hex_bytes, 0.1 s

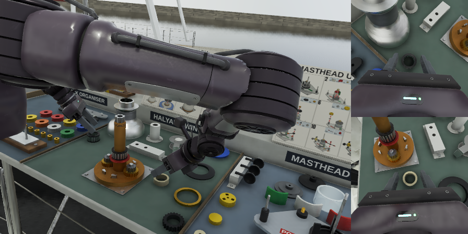R -2 451 716, -56 71 43, 60 0 80, 59. L -280 442 964, 64 77 9, 14 0 -99, 61. Base. Camera 501, 3 37 93, 100 -8 0

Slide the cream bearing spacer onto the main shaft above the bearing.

7CA7FF83080080080076C80080080080080080072C800800800
